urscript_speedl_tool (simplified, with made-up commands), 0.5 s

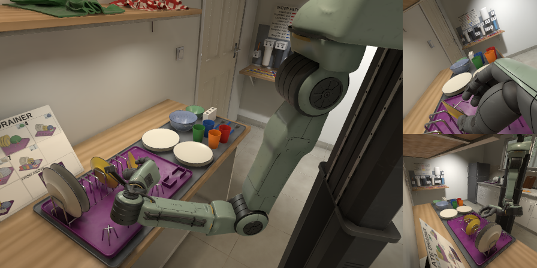R -190 580 687, -55 47 69, 74 -11 66, 28, tips 20 33 148, 31 80 150, 8 79 150, -13 49 80. Base. Camera 726, 5 52 85, 100 -9 0

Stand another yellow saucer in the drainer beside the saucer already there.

speedl(in_tool([-0.024, -0.004, -0.005, -0.09, 0.09, -0.01]), a=5)
rq_move(198)
set_thumb([0.000, 0.002, 0.002])
set_index([-0.002, -0.003, 0.000])
set_middle([0.000, 0.000, 0.000])
set_ring([0.000, 0.000, 0.000])
set_base([0.000, 0.000, 0.000])
